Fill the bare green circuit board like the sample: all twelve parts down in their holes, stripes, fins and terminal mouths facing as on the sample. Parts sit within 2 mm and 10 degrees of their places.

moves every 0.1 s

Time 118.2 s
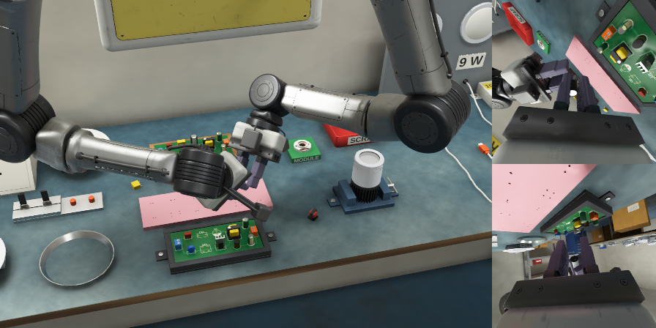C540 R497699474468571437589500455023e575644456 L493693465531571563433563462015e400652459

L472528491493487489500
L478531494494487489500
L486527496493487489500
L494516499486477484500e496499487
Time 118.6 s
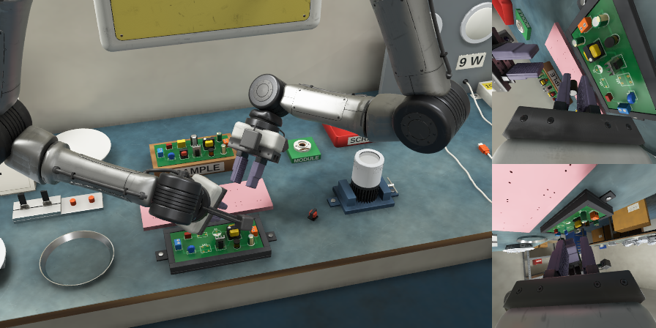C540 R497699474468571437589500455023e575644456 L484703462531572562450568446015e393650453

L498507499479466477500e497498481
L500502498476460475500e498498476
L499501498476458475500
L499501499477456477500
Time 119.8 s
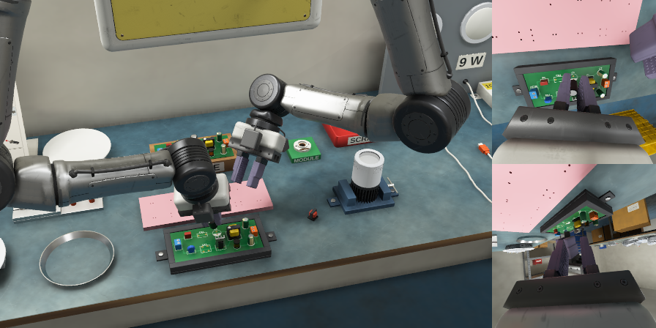C540 R497698474468571437589500455023e575644456 L482707460514595528598483510015e401645418

R507485512 L500501498485449492500e527493470
R509480513505501497500 L500500498486448493500
R510477510510502493504 L499500499487448495500
R520475505513503490500 L499500497487447497500e539488473
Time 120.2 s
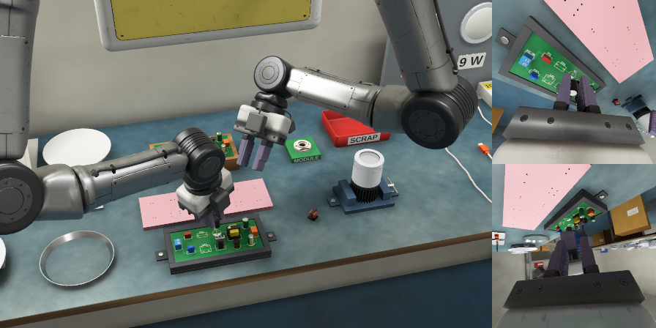C540 R500692479470575441589500454023e579643457 L482707460509598517567482572015e415641405

R533476502515504489500 L499500497488447499500
R545489498516504489500 L500500499490447501500e546486480
R551506492516504489500 L500501498491450502500
R548523488516504490500 L500505498494469502500
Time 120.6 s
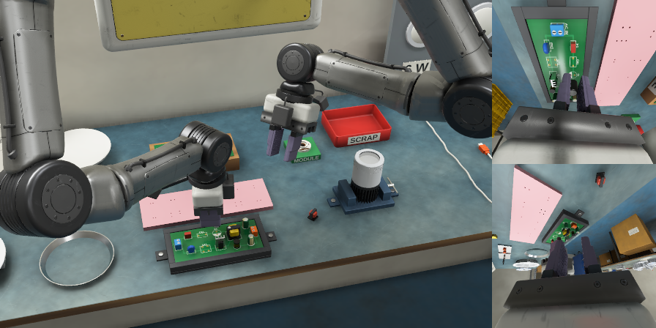C540 R518686478482591464585496448027e594631451 L482708458501600502487498599015e434635396

R541534489516505490500 L499509499498489501500
R530541492516505490500 L498509501
R522542495516504491500 L499506501
R514537498515504492500
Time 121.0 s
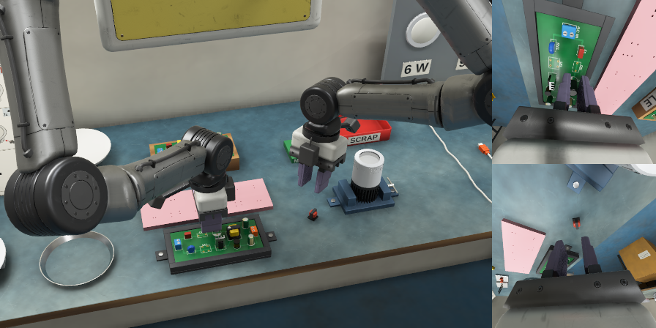C540 R532702475494599487581498442027e598622441 L481711458500600500477500597015e437635396

R507529500513503493500
R502516501508502496500
R500505500
hold
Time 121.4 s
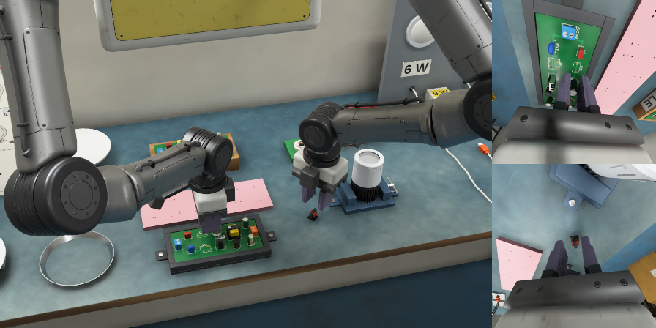C540 R534710475500600500579500439027e593623436 L481711458500600500477500597015e437635396

hold
hold
hold
R500509500e498504504
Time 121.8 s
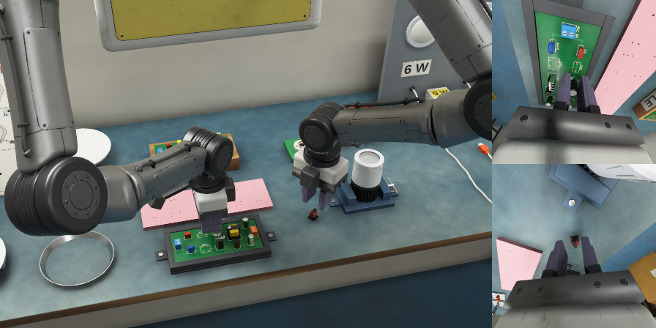C540 R534710475500600500579500439027e593623436 L481711458500600500477500597015e437635396

R499517500e495507505 L501501500499501500500
R499517500e494507503 L500503500
R500511500e496505501 L500503501
R500507499e498503501 L500504500
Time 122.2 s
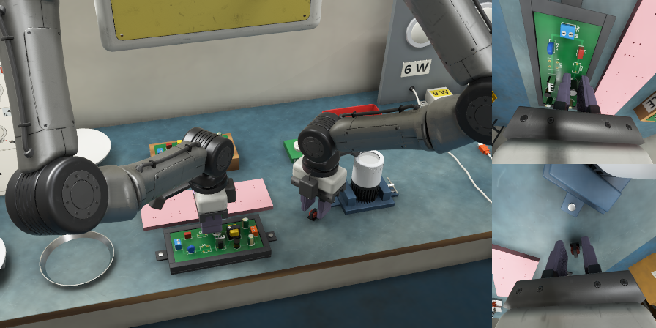C540 R534717475500600500579500439027e591626437 L481712458500600499478501598015e437636397

R500505500e498502501 L501504500
Re499501501
hold
L500505500
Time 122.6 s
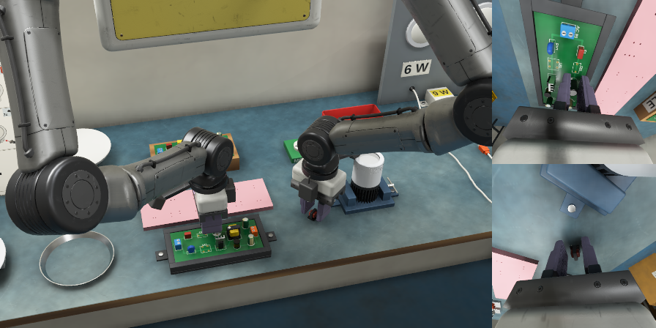C540 R534718475500600500579500439027e591626437 L481712458500600499478501598015e437636397

hold
hold
hold
hold
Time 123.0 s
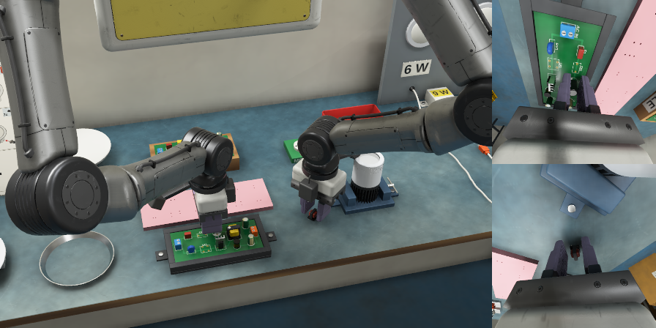C540 R534718475500600500579500439027e591626437 L482712458501600499478501598015e437636397

hold
L500501500
hold
hold
hold
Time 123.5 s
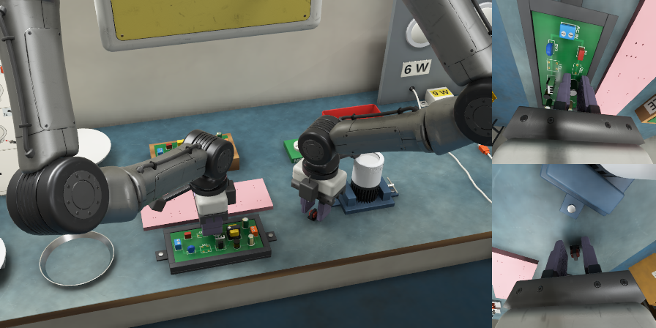C540 R534718475500600500579500439027e591626437 L482713458500600499478501598015e437636397

hold
hold
hold
hold
hold
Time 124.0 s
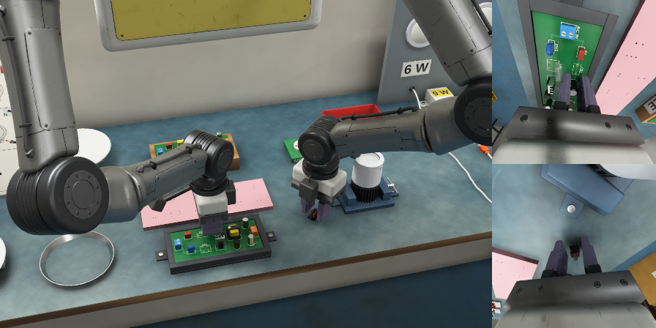C540 R534718475500600500579500439027e591626437 L482713458500600499478501598015e437636397

hold
hold
hold
hold
hold
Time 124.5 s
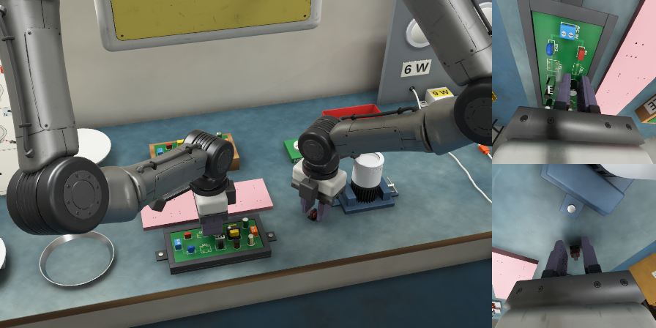C540 R534718475500600500579500439027e591626437 L482713458500600499478501598015e437636397

hold
hold
hold
hold
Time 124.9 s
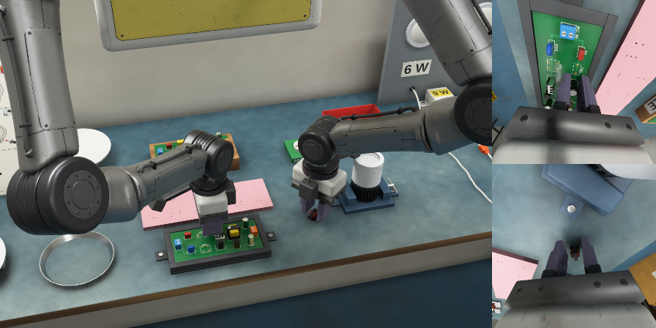C540 R534718475500600500579500439027e591626437 L482713458500600499478501598015e437636397

hold
hold
hold
hold
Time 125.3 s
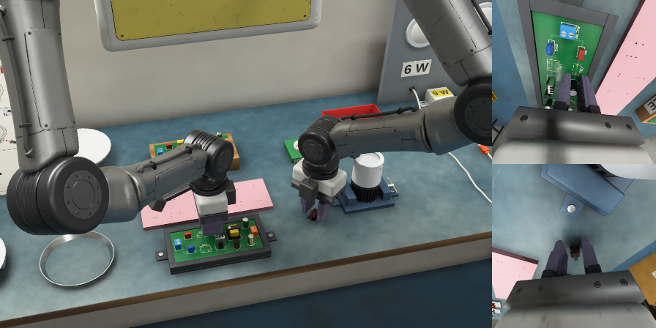C540 R534718475500600500579500439027e591626437 L482713458500600499478501598015e437636397

hold
hold
hold
hold
hold
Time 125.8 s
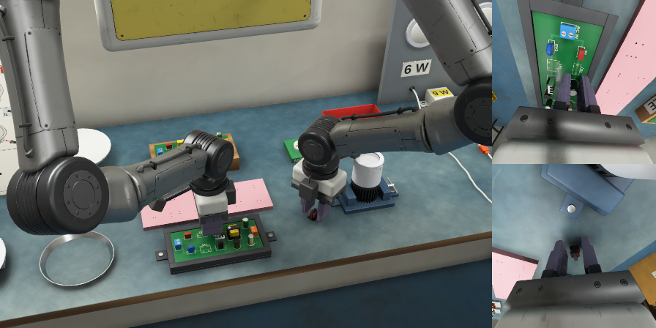C540 R534718475500600500579500439027e591626437 L482713458500600499478501598015e437636397

hold
hold
hold
hold
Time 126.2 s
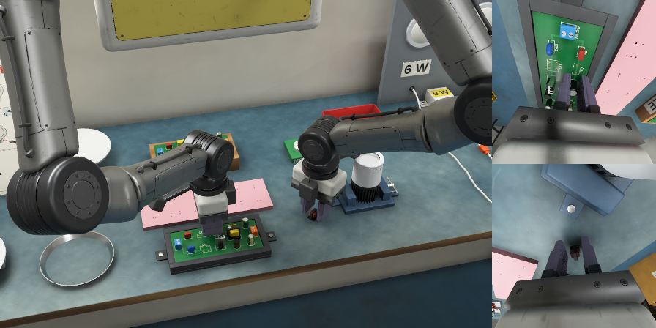C540 R534718475500600500579500439027e591626437 L482713458500600499478501598015e437636397

hold
R500500500500500500473 L500500500500500500510
L500500500500500500506
hold
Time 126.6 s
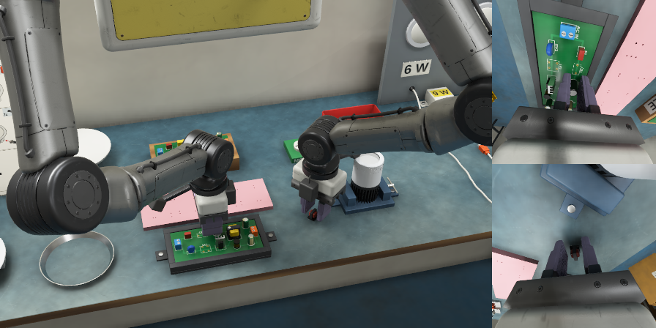C540 R534718475500600500579500439023e591626437 L482713458500600499478501598015e437636397

hold
hold
hold
hold
R500492500 L500491500e497499498
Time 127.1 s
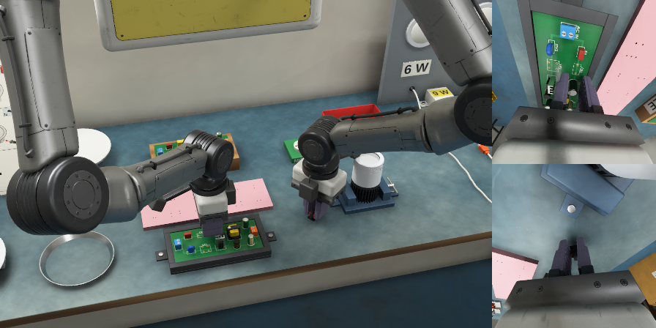C540 R534718475500600500579500439014e591626437 L482713458500600499478501598021e437636397

R500482500 L500480500e497496494
R500484500500484500500 L500481500500516500500e487502500
R500493500500462500500 L501492500500538500509e473512513
R500499502500450500500 L499499502501550500500e465519523
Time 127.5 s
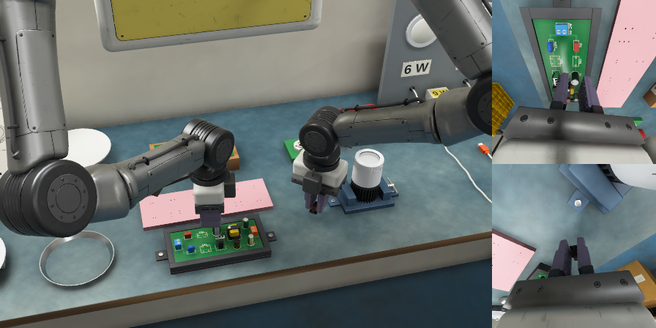C540 R534712474500600500592500462014e597625443 L482707458500600500504500600021e431637398

R500500501500447500500 L499500501500553500500
R500500499500446500500 L500500499500554500500e467517530
R500500499500447500500 L500501500500554499500
R500500501500447500500 L499501501500554500500
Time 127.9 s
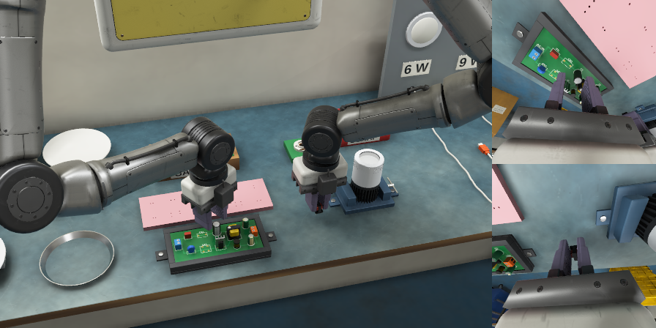C540 R534712475500600501592500539014e603626460 L482707458500600500574500567030e417645411

R500500500499447500500 L500500500500553500500e475513536
R492492496499457500500 L501500500500553500500
R478482490500471500500 L499500501500553500500
R463479483500479500500 L494493505499543500500
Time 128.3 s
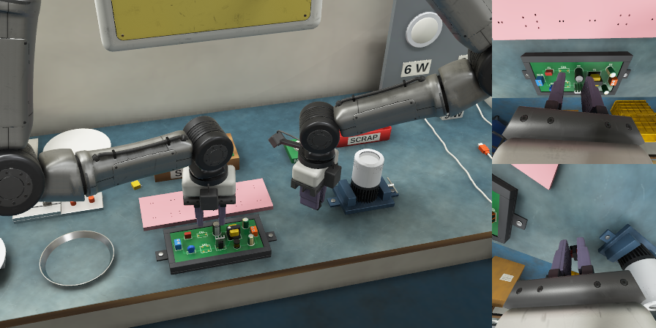C540 R530709473500600500552500586014e604628469 L482707458500600501600500494030e407649426

R454483478500481500500 L487483512499527500500e480503527
R449489478500481500500 L478482525500519500500
R448493477500481500500e458529494 L469487535500518500500
R449495477500481500500 L463494540500519500500
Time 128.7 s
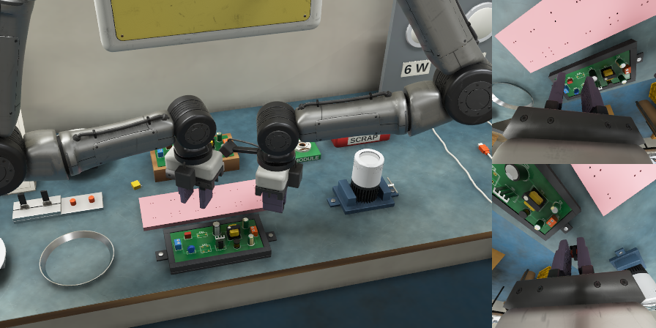C540 R509703463500600500525500597014e589639466 L473701468500600500591500459030e397650438

R449497477500480500500 L462500542500519500500
R448501476500480500500 L462505542500519500500
R449504476500481500500 L462508542500519500500
R454510479499481500500 L463513541500520500500
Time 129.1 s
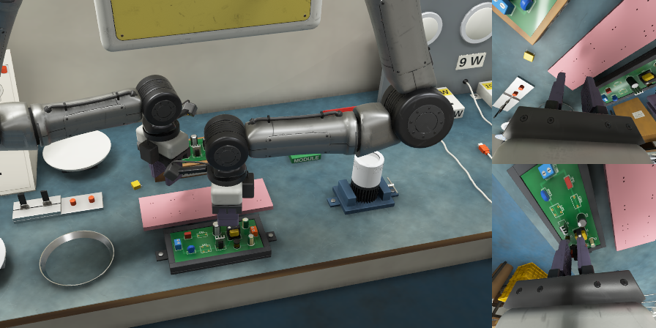C540 R487703453500600501496499600014e568649463 L456702486500600500576500435030e382645452

R462517483499481500500 L465518539500520500500e475485532
R477519490500487500500 L471522532500518500500
R491516496 L480525523500516500500
R500511498 L490520511500511500500
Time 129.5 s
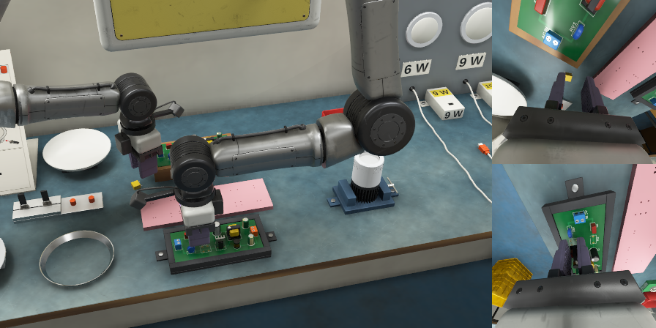C540 R476710448500600501477500597014e555652463 L443711499500600500555500417030e375640463

R502508499 L497509504
hold
hold
hold
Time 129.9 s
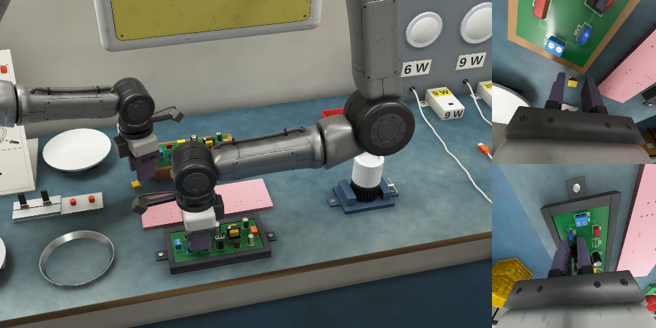C540 R476712448500600500477500597014e555652464 L443713500500600500552500415030e375640464

R501501500 L500508499
R501502501 L500516499
R501503501 L500516499
R500504500 L500512500
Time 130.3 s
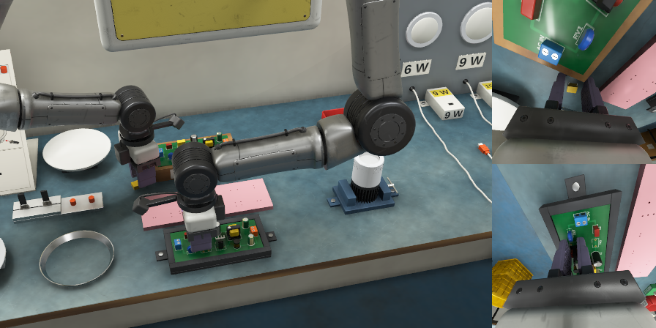C540 R477713448500600500477500597014e555652464 L443718500500600500552500415030e376641464

R499504500 L500508500
R499505500 L500505500
hold
hold
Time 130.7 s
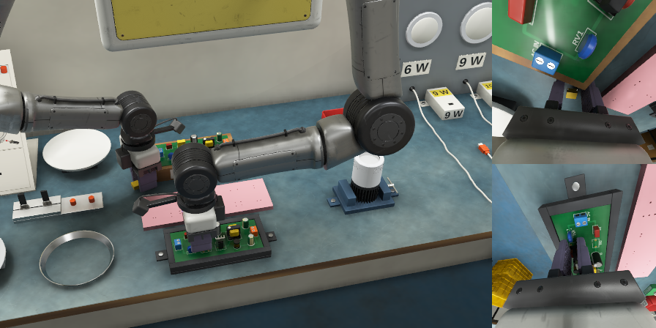C540 R477713448501600500477500597014e555652464 L443721500500600500552500415030e377641464

hold
hold
hold
hold
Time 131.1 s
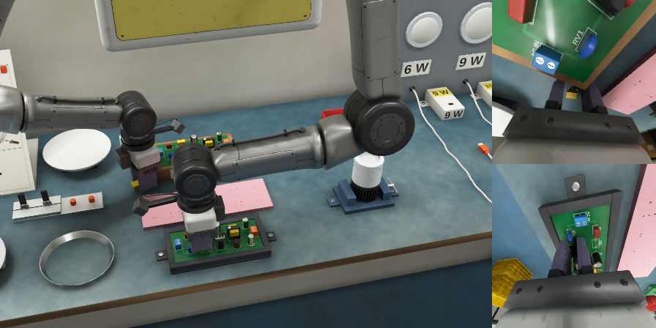C540 R477713448501600500477500597014e555652464 L443721500500600500552500415030e377642464

hold
hold
hold
hold
hold
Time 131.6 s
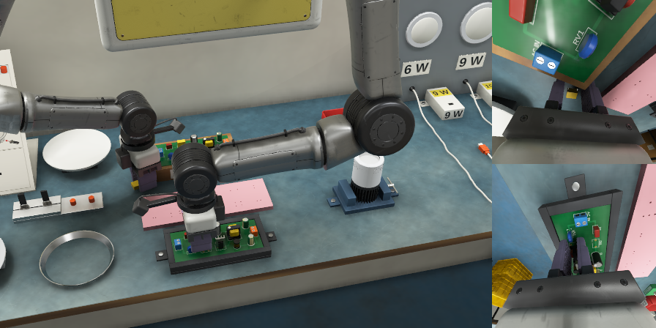C540 R477713448501600500477500597014e555652464 L443721500500600500552500415030e377642464

hold
hold
hold
hold
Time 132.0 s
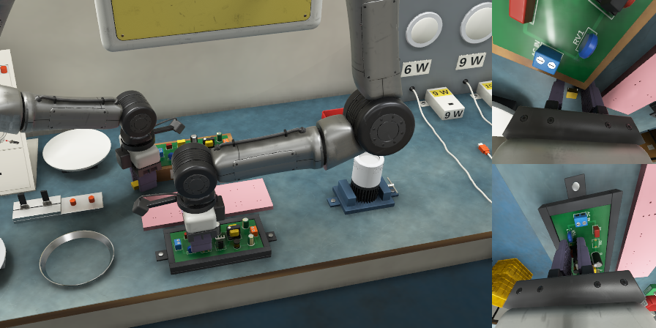C540 R477713448501600500477500597014e555652464 L443721500500600500552500415030e377642464

hold
hold
hold
hold
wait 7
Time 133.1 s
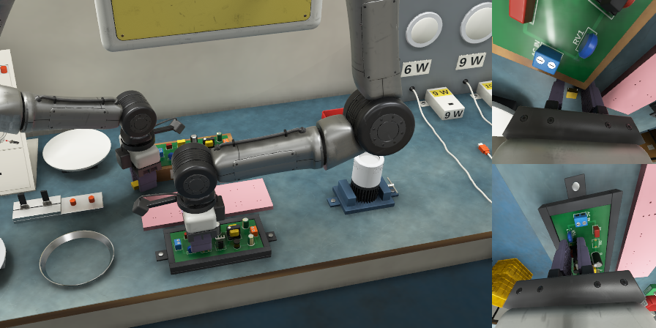C540 R477713448501600500477500597014e555652464 L443721500500600500552500415030e377642464

R499502500
R499499500
hold
R500499499
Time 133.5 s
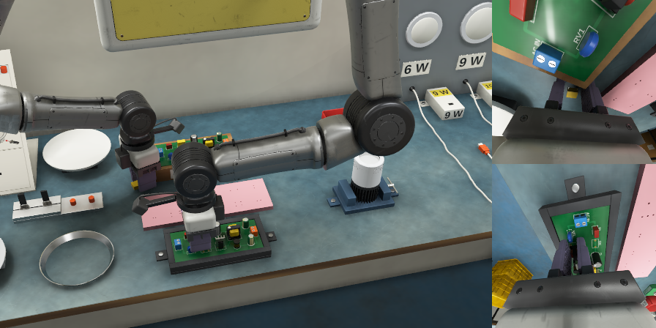C540 R477713448500600500477500597014e555652464 L443721500500600500552500415030e377642464

R501501499
R500503499 L499500500
R500504500
R499503500 L500500500
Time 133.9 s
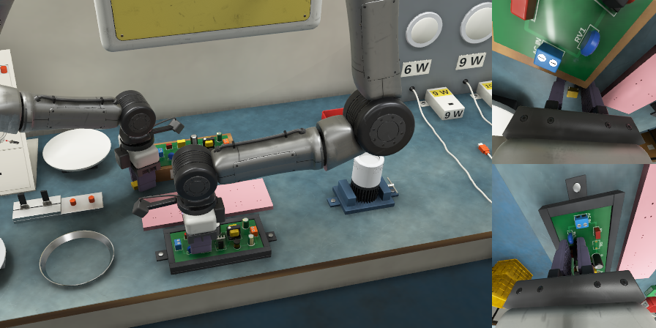C540 R477714448500600500477500597014e555652463 L442721500500600500552500415030e377641464

R500502500
hold
hold
hold
hold
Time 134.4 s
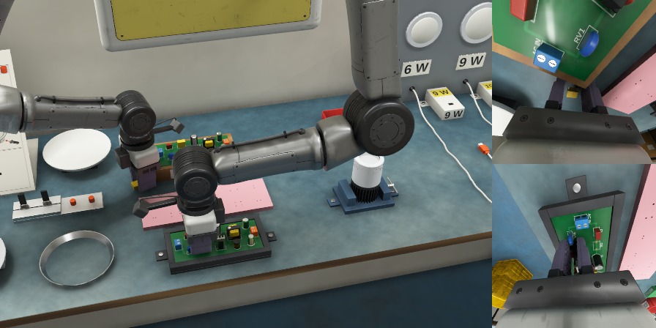C540 R477715448500600500477500597014e555652463 L442721500500600500552500415030e377641464

hold
hold
hold
hold
hold
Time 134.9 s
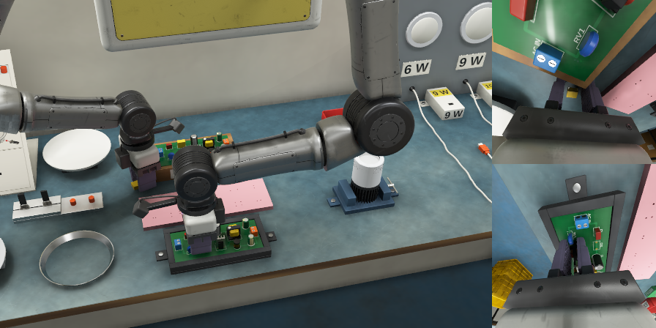C540 R477715448500600500477500597014e555652463 L442721500500600500552500415030e377641464

hold
hold
hold
hold
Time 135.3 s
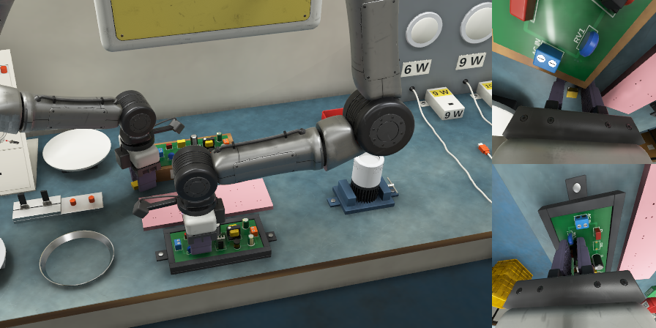C540 R477715448500600500477500597014e555652463 L442721500500600500552500415030e377641464

hold
hold
hold
hold
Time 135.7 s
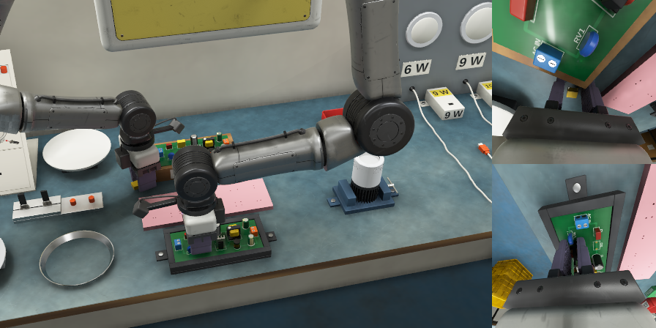C540 R477715448500600500477500597014e555652463 L442721500500600500552500415030e377641464

hold
hold
hold
hold
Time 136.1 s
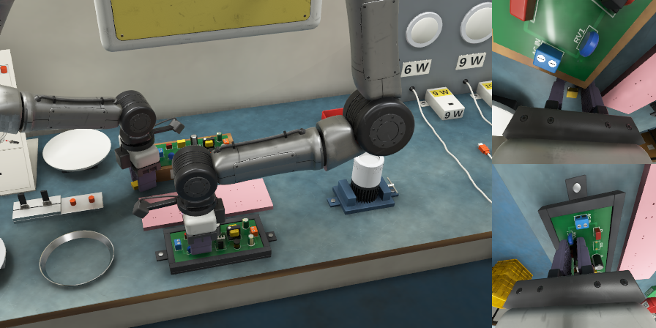C540 R477715448500600500477500597014e555652463 L442721500500600500552500415030e377641464

hold
hold
hold
hold
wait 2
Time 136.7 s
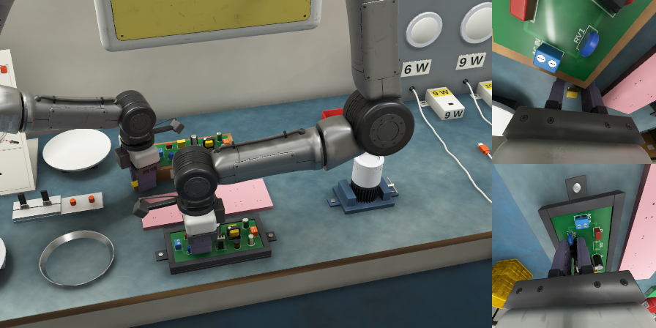C540 R477715448500600500477500597014e555652463 L442721500500600500552500415030e377641464

hold
hold
hold
hold
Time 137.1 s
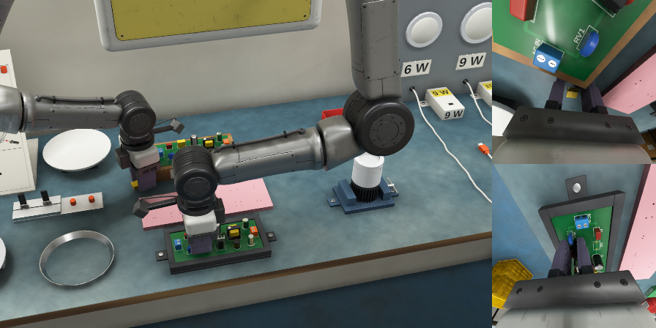C540 R477715448500600500477500597014e555652463 L442721500500600500552500415030e377641464

hold
hold
hold
hold
hold
